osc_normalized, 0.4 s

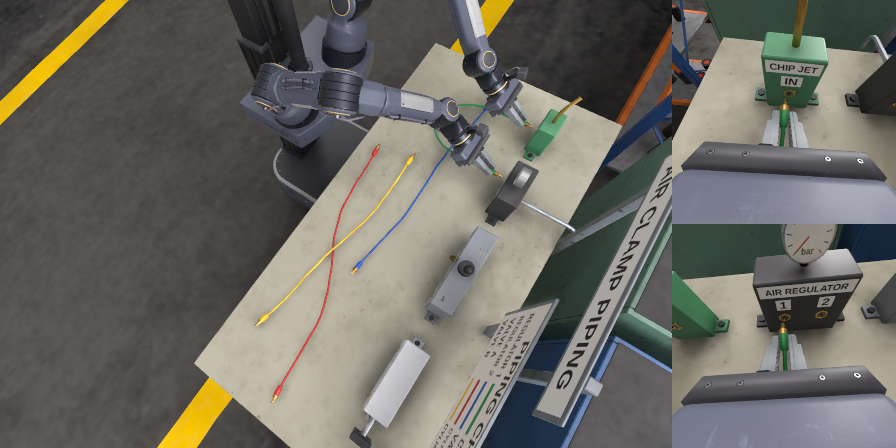R 705 -37 59, 80 0 -60, 0 -100 0, 12. L 705 156 59, 79 0 -62, 1 -100 0, 12. Base. Camera 714 -644 1062, -26 21 -94, 81 58 -10

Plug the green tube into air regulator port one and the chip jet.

[0.061, -0.022, -0.010, 0.000, 0.000, 0.000, 0.99, 0.061, -0.038, -0.001, 0.000, 0.000, 0.000, 1.00, 0.000, 0.000, 0.000]
